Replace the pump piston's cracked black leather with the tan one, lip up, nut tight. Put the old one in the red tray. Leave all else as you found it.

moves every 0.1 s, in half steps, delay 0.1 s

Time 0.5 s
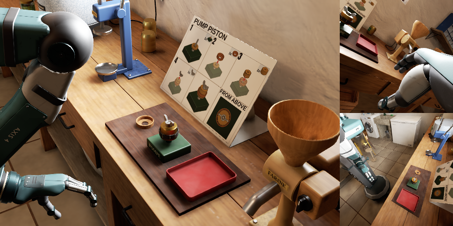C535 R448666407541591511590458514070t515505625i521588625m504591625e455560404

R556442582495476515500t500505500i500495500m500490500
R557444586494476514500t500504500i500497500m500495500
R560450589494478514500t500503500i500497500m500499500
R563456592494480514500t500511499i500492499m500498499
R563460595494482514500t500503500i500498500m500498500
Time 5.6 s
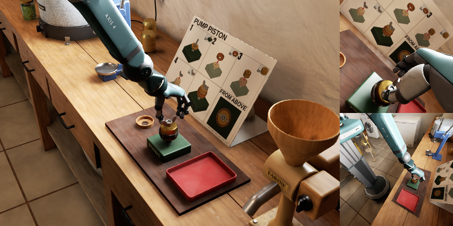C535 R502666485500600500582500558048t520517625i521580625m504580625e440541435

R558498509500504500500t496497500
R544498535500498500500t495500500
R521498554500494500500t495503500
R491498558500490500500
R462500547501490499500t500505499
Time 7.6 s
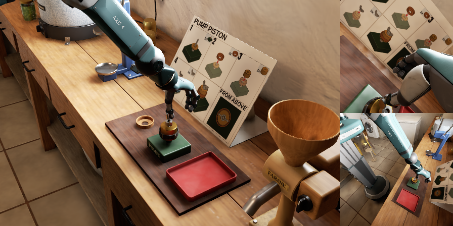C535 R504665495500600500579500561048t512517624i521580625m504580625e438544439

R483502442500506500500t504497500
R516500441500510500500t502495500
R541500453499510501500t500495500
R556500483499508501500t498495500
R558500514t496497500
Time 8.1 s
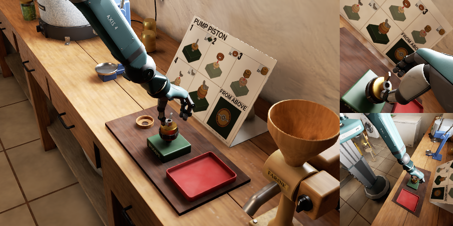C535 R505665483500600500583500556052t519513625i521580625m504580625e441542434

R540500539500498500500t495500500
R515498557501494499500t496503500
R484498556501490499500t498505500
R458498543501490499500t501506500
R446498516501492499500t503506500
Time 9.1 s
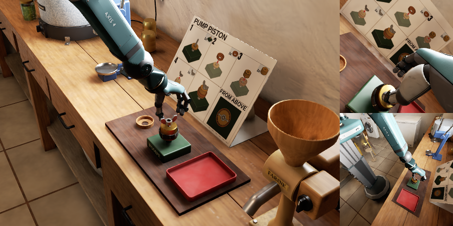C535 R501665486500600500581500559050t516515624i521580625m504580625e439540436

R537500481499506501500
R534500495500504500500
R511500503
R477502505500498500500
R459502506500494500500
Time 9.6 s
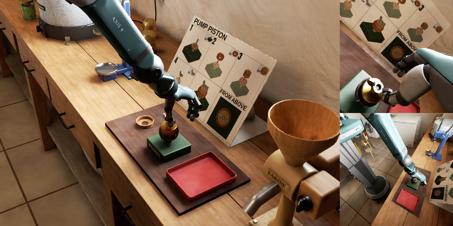C535 R507665484500600500583500556051t515514624i521580625m504580625e440541435

R456502506500494500500
R469502505500496500500
hold
hold
Rt500501500i500499500m500499500
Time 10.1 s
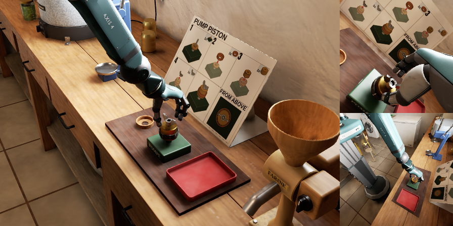C535 R499665484500600500581500558051t515514624i521580625m504580625e439539436

R500504500t500505500i500495500m500495500
R500506500
R500506500t500505500i500495500m500495500
Rt500504500i500495500m500495500
Rt500504500m500495500
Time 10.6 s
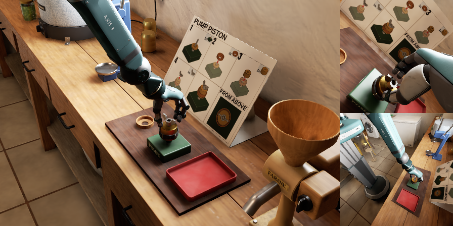C535 R499667485500600500581500558041t516519624i521575625m504574625e439540437

Ri500496500m500495500
Rt499504500i500496500m500495500
Rt499504500i500496500m500495500
Rt500504500i500496500m500495500
Rt500504500i500496500m500495500
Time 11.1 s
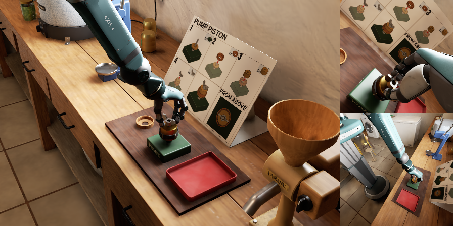C535 R499667485500600500581500558028t515524624i521568625m504566625e439540437

Rt500504500i500496500m500495500
Rt500504500i500496500m500495500
Rt500504500i500496500m500495500
Rt500504500i500495500m500495500
Rt500499500i500495500m500499500
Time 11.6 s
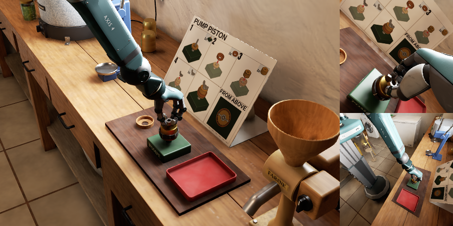C535 R499667485500600500581500558016t515529625i521562625m504559626e439540437

Rt500499500i500495500
Rt500505499i500499499m500498499
Rt501511498i500498499m500496499
Rt501512497i500497498
Ri500495498
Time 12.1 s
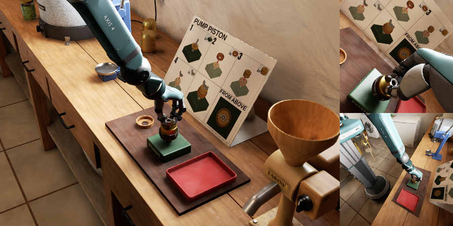C535 R499667485500600500581500558014t515530625i521560625m504558626e439540437

Rt500509498m500495498
hold
R500498500
R500494500
R500486500
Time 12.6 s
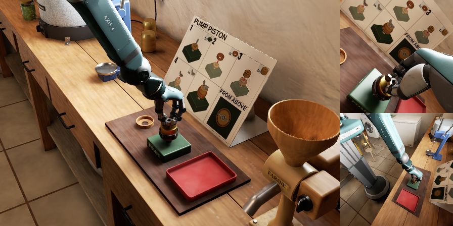C535 R499666485500600500581500558013t515531625i522560625m504558626e439540436

R500480500
R500478500
R500486500
R500494500
hold
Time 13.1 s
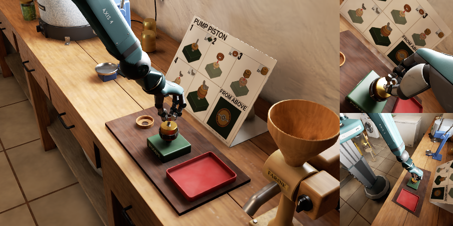C535 R499662485500600500581500558013t515531625i522560625m504558626e438536436

hold
R502500526500496500500
R504500554500492500500
R509504582500490500500
R510512601500488500500
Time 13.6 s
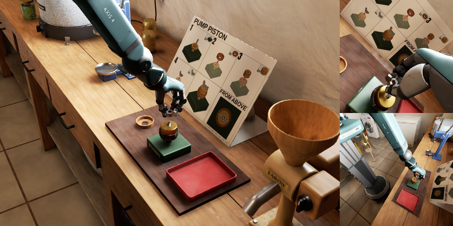C535 R500663494500600500578500562013t515531625i522560625m504558626e437541440

R510534601500488500500
R509556588501490499500t500511497i499494499m501495498
R504578562501494499500t501512496i499494498
R502590537501496499500t501513496i499493498m501494497
R498586516m500494497
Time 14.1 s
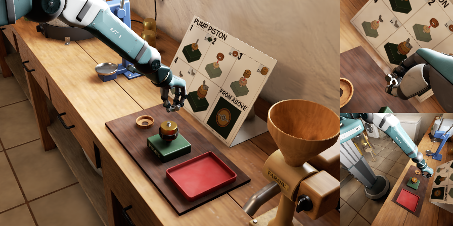C535 R502678514499600499573501568013t516531624i521560625m504558626e433570445

R498570504
R501552501
R501534499
R501518499
R500506500
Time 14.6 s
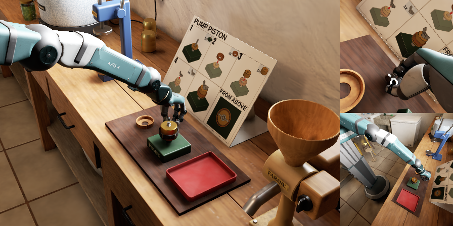C535 R502690514500600500573501568013t516531624i521560625m504558625e429590441

hold
R500500500
Rt500509497i500495498m500496498
Rt500503499i500498499m500499499
R500498500t500499500i500501500m500501500
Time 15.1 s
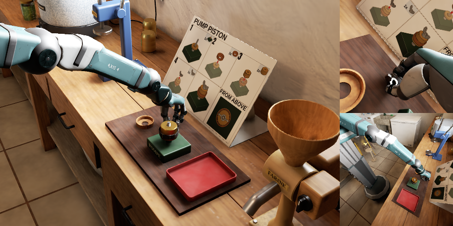C535 R502691514500600500573500568013t516530624i521560625m504558625e429591441

Rt500497500i500503500m500503500
R500494500t500495500i500505500m500505500
R500474500t500484500i500517500m500517500
R501448499t500475500i500527500m500529500
R499420490500502500500t500474500i500528500m501525501
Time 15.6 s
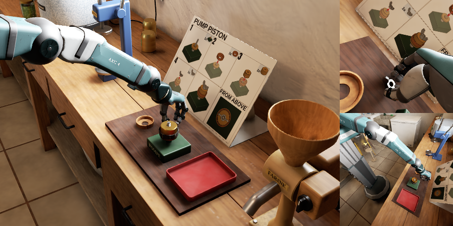C535 R502685514500600500573500568047t515515625i521577626m503576626e432580444

R496402476t500483500m501519500
R496402452499506501500m500509499
R492416428499508501500m500505499
R490440408499510501500
R490462399499512501500
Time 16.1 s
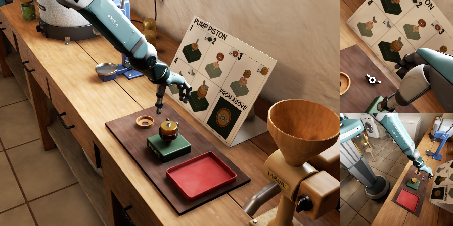C535 R500663500501600501577499564082t515498625i521595625m504595625e436544442

R491484409499512501500
R495494428499510501500
R498500458
hold
R502502496
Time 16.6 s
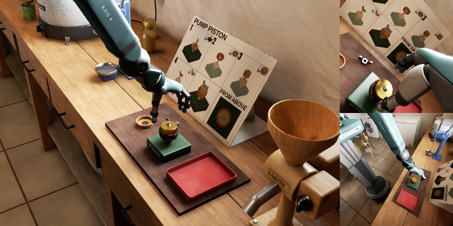C535 R499661485500600500581500559082t515498625i521595625m504595625e438535436

hold
hold
hold
R499522499t500503500i500495500m500495500
R499542499
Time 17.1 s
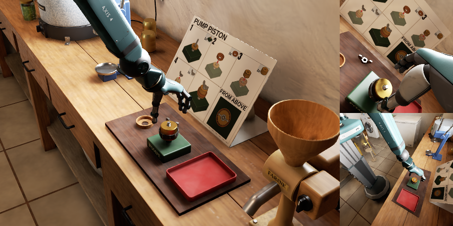C535 R499662485500600500581500559081t515498625i521594625m504594625e438537436

R500550500t500503500i500495500m500495500
R501540501t500503500i500495500m500495500
R500524500t500503500i500495500m500495500
Rt500503500i500495500m500495500
Rt499503500i500495500m500495500
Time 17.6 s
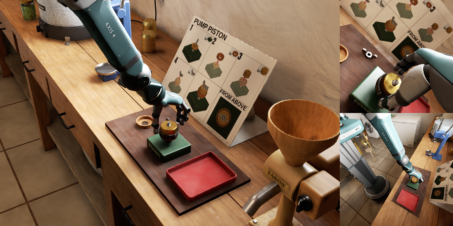C535 R499671485500600500581500559067t516503625i521585625m504586625e439544437

Ri500495500m500495500
Rt500503500i500495500m500495500
Ri500495500m500495500
Rt500503500i500495500m500495500
Rt500503500i500495500m500495500
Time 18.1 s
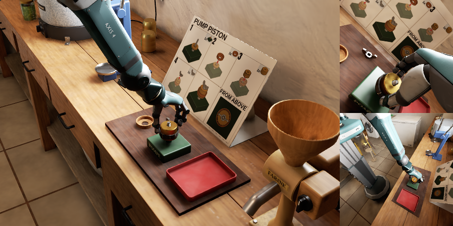C535 R499671485500600500581500559056t515507625i521578625m504578625e440544437

Rt500503500i500495500m500495500
Rt500503500i500495500m500495500
Rt500504500i500495500m500495500
Rt500504500i500501500m500499500
Rt500505500i500502500m500501500
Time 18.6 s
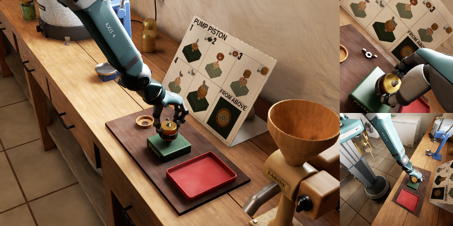C535 R499671485500600500581500559045t515512625i521572626m504572626e440544437

Rt500505500
Rt501511498i500491498m500494498
R500500500t501522496i499483496m500489497
Rt502532492i499477494m500486496
Ri499479494
Rt502533491i499478494m501486496
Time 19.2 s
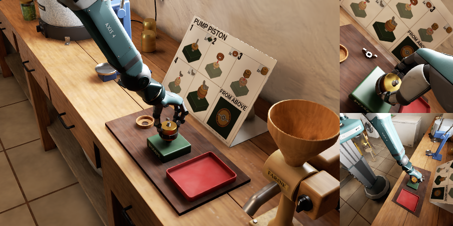C535 R499671485500600500581500559041t516515624i521571625m504571625e439544437

R499490499t501526494i499483496m501489497
R499478499t501523495i499485496m500490497
R500464500t501524495i499483496m500488497
R500454500t501528494i500481495m500487496
R500444500t502531492i500479494m501487495
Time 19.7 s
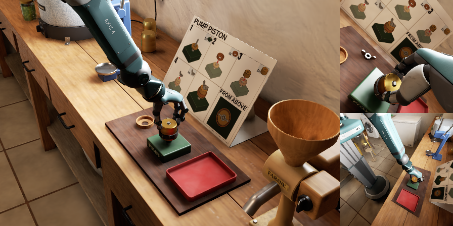C535 R499666485500600500581500559041t515515624i521571625m504571626e439539437

R500446500t502533491i499478493m501486495
R499464499
hold
R500498500499500501500
hold
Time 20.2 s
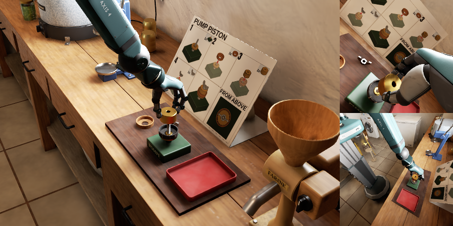C535 R499658485500600500581500559040t515515624i521570625m504571626e437533436

hold
R479496507500496500500
R453496517500492500500
R427504528500488500500
R410514533500486500500
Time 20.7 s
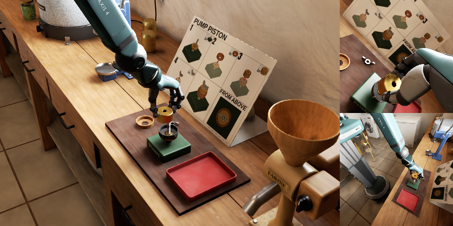C535 R493658487500600500579500562040t515515624i521570625m504571626e434531438

R411540532500486500500
R424562528500486500500
R449580518
R473584512500496500500
R489576505500498500500
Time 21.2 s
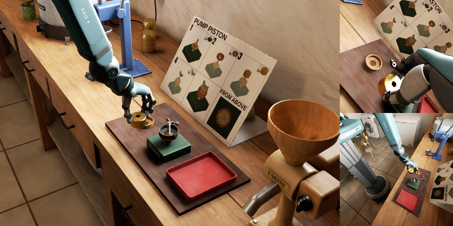C535 R475673494500600500572500570040t515515624i521570625m504571626e431542446

R496562501
R497544500
R499528499
R500512500
hold
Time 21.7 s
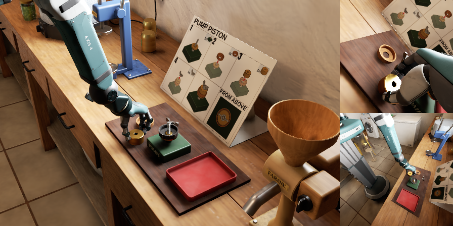C535 R474687494500600500571500570040t515515624i521570625m504571626e432553448

hold
Rt502526495i500484496m501490497
Rt500509499i500495499m500496499
Rt500499500i500501500m500501500
R500494500t500497500i499503500m500503500
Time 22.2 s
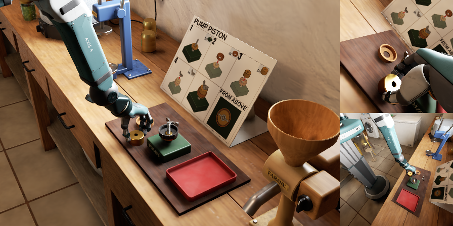C535 R474687494500600500571500570042t515514625i522571626m504571626e432553448

R499476499t500496500i499505500m500505500
R501456499t500487499i500518499m500517499
R510432496500502500500t500480499i500525500m500520500
R520416492500504500500t500486500m500519500
R541416483500508500500t500494500i500509500m500511500
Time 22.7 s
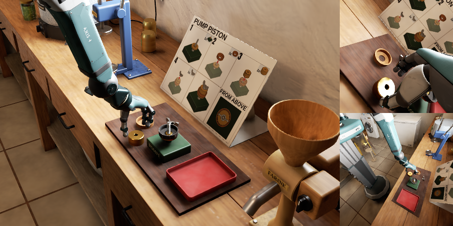C535 R475676494500600500572500569080t515497624i521593626m504590626e432540446

R563430476499510501500t500501500m500505499
R580454471499514501500
R586474468500514500500
R577490471500512500500
R560496476500510500500
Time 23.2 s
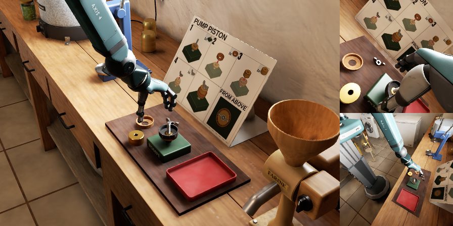C535 R493662487500600500579500561087t515496624i521598626m504598625e437535438

R534500484
hold
hold
hold
R500528500t500505500i500496500m500495500
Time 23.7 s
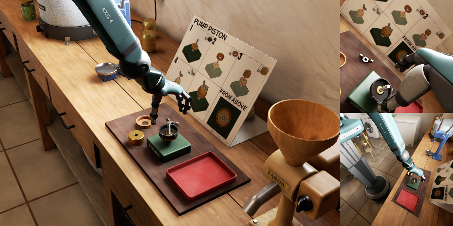C535 R499662485500600500581500559087t515496624i521598626m504598625e438536436

R499556499
R499564499t500505500m500495500
R500552500t500505500i500497499m500495500
R500530500t500505500i500497499m500495500
Rt500505500i500496500m500495500
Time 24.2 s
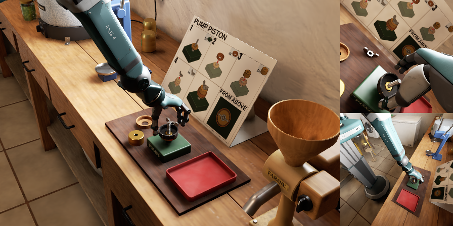C535 R499675485500600500581500559073t515503624i521592625m504591625e440548438

Rt500505500i500494500m500495500
R500500500t500505500i500494500m500495500
Rt500504500i500495500m500495500
Rt500504500i500494500m500495500
Rt500504500i500494500m500495500
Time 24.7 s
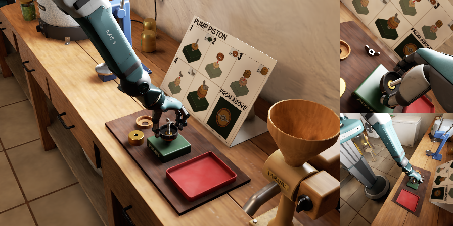C535 R499675485500600500581500559059t515510624i521584625m504583625e440548438

Rt500504500i500495500m500495500
Rt500499500i500495500m500501500
Rt500503500i500498500m500499500
Rt500509500i500496500m500498500
Rt501515498i500494499m500496499
